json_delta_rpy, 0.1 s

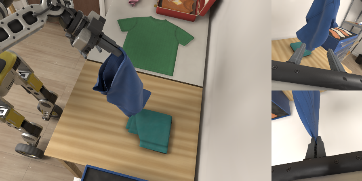R 615 -25 1323, 85 0 -53, 0 100 0, 3. L 461 123 1089, 73 -67 -14, -67 -74 1, 60. Base. Camera 729 -440 1836, -5 50 -86, 97 23 8

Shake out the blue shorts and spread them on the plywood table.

{"right": {"grip": 0.00}, "left": {"rotation": {"roll": 0.0, "pitch": -0.2, "yaw": 0.0}}}
